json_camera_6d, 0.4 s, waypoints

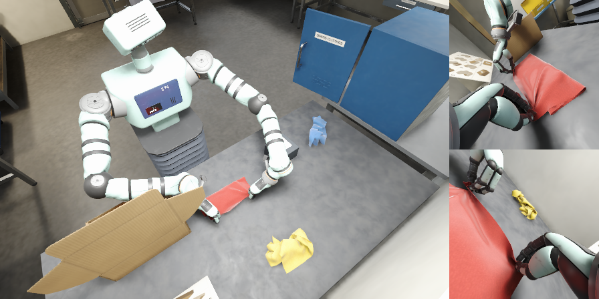R -42 280 922, 14 65 75, 72 46 -53, 0, tips 13 36 103, 18 47 104, 3 48 104. L 130 193 972, 1 54 84, 81 -50 31, 0, tips 13 -35 103, 17 -47 104, 4 -48 105. Base. Camera 925, -7 -60 -79
{"right": {"position": [-0.042, 0.280, 0.922], "rotation": [0.684, -0.608, 0.403, 0.717, 0.457, -0.527], "gripper": 0.000, "thumb": [0.013, 0.036, 0.103], "index": [0.018, 0.047, 0.104], "middle": [0.003, 0.048, 0.104]}, "left": {"position": [0.130, 0.193, 0.972], "rotation": [-0.585, -0.677, 0.447, 0.811, -0.498, 0.308], "gripper": 0.000, "thumb": [0.013, -0.035, 0.103], "index": [0.017, -0.047, 0.104], "middle": [0.004, -0.048, 0.105]}, "base": [0.000, 0.000, 0.000]}

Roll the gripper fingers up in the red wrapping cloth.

{"right": {"position": [-0.043, 0.290, 0.929], "rotation": [0.744, -0.561, 0.363, 0.663, 0.558, -0.499], "gripper": 0.000, "thumb": [0.013, 0.037, 0.102], "index": [0.018, 0.046, 0.104], "middle": [0.003, 0.047, 0.104]}, "left": {"position": [0.136, 0.199, 0.981], "rotation": [-0.571, -0.721, 0.393, 0.821, -0.489, 0.295], "gripper": 0.000, "thumb": [0.014, -0.037, 0.102], "index": [0.017, -0.045, 0.103], "middle": [0.004, -0.048, 0.104]}, "base": [0.000, 0.000, 0.000]}
